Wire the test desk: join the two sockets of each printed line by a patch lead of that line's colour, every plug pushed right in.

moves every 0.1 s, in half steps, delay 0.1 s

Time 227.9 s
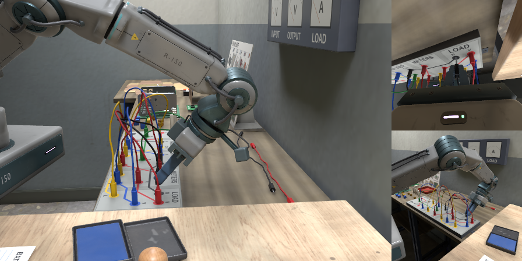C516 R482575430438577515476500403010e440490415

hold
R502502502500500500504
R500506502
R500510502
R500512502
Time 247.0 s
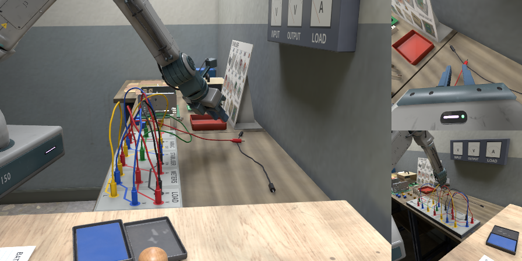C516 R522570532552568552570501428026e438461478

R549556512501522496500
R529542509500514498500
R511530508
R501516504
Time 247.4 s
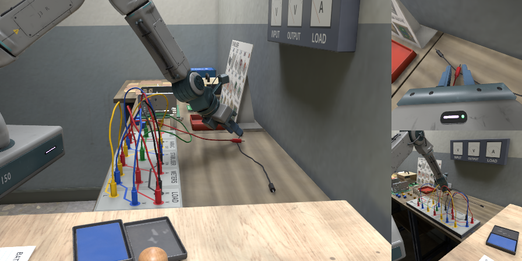C516 R532581534560566544559501419026e444471490

hold
hold
hold
hold
hold
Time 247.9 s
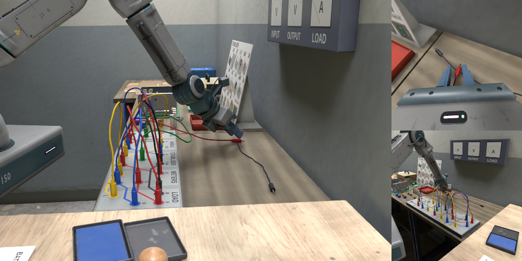C516 R531582534560567544559501419026e445473492

hold
R498500500
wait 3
R502504500
R502510500
R502514500
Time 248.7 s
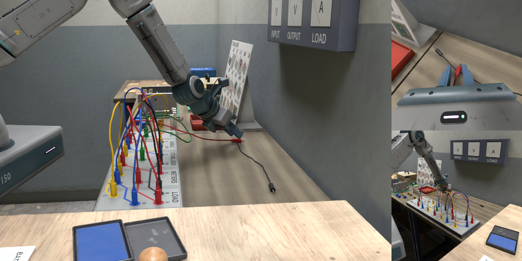C516 R531583534560567544559501419026e445473492

R500514500
R500512500
R500510500
R500506498
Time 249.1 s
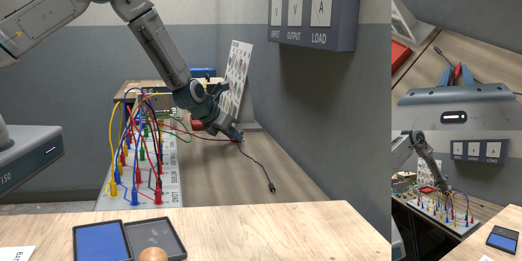C516 R532585534560567544559501419026e446475493

R500504498500502500474
hold
R500500502500500500500
hold
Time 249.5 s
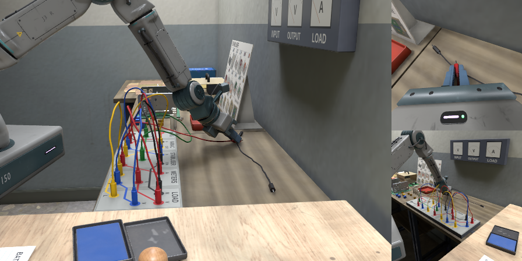C516 R532586534561567544558501419010e446476494

R500498500
R498486498500498500500
R494470499500494498500
R482450497500484498500
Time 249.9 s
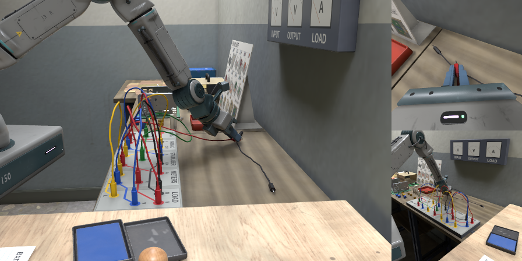C516 R531584534560566544559500419010e446475493

R468440498500474500500
R452436496500466502500
R441440498497460504500
R431448502490462508500
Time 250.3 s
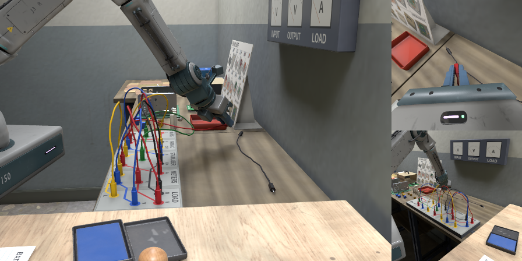C516 R524572534550567555574500432010e443466481

R425458509482466513500
R423468521473468518500
R425478532464468520500
R429488536453470522500
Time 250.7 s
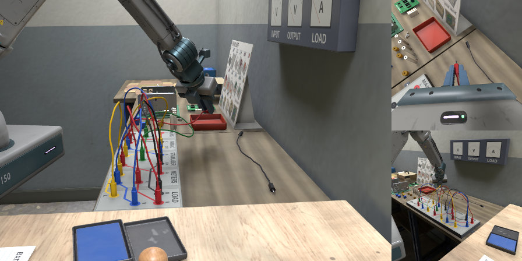C516 R509564536529578555588500453010e434457479

R430496539445472523500
R430502539439474522500
R430506539433476521500
R433510537430478518500
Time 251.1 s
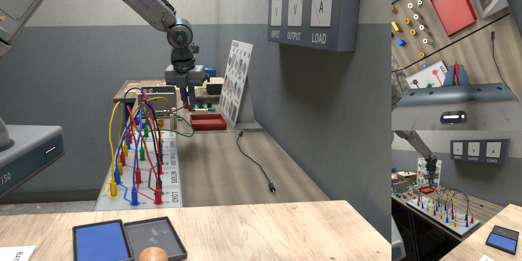C516 R494563544507597524596500472010e423456502

R433516533429478514500
R435524523427478512500
R437528513430480508500
R448534495442484506500
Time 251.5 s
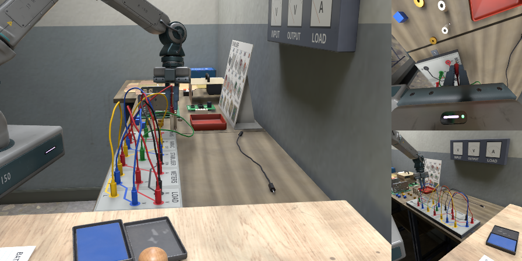C516 R480567550497596473599500488010e415466525

R461538479459488503500
R478532472477494502500
R490522476
R496510485498500500500
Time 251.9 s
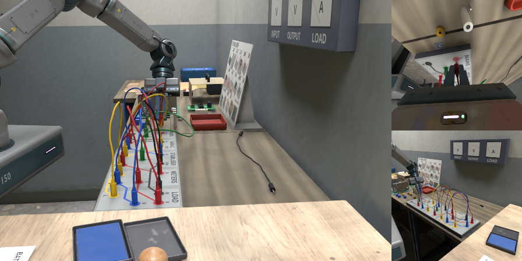C516 R473574547498586449600500496010e411476537

hold
hold
hold
hold
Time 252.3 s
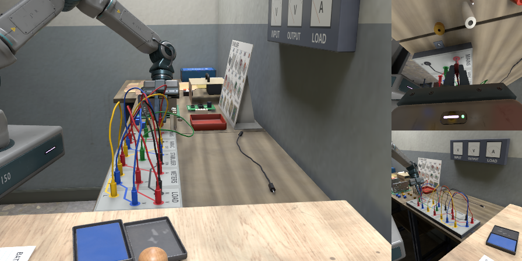C516 R473574545498586448600499496010e411476537

R500502500502500500504
R502506498
R502508498
R500510498
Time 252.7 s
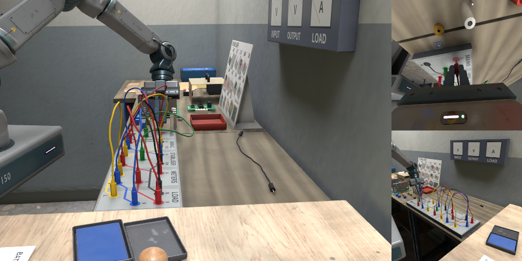C516 R473575545498586449600499496011e411476537

R500510500
R500510498
R500514498
R500518498
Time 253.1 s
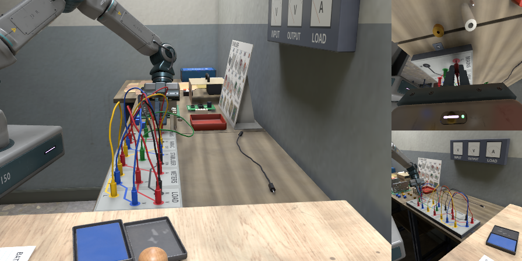C516 R473576545498586449600499496011e412477538

R500522498
R500528498
R500532498
R500536498
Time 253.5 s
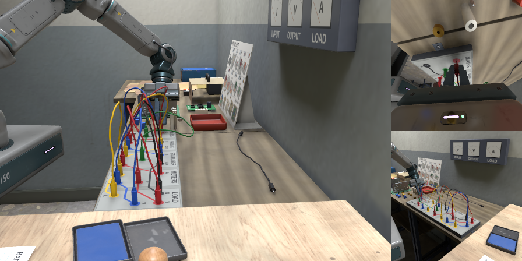C516 R473576545498585448600499496011e412478538

R500542498
R504502501502500500500
R502502500
hold
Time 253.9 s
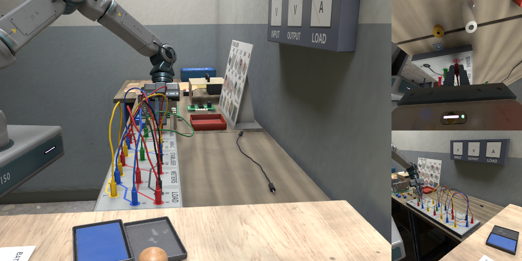C516 R474576546498585448600499496011e412478538

R497502495
hold
hold
R499510496502500500500
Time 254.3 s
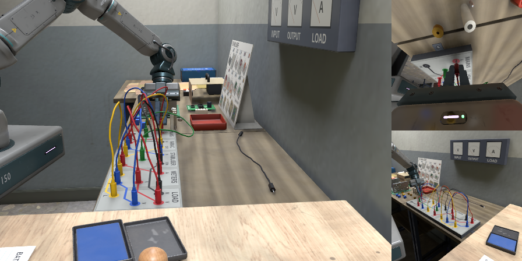C516 R473576545498586448600499496011e411477538

R499518496
R499526496
R498532498
R498534498
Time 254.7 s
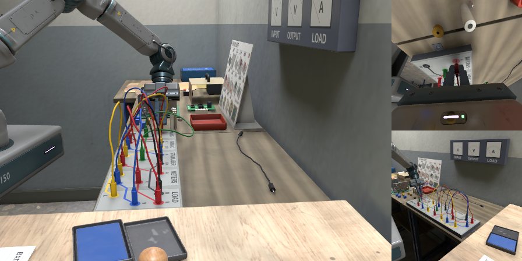C516 R473576545499586449600499496011e412477538

hold
R499534496
hold
R499532496
R499522496504500503500
R499514496
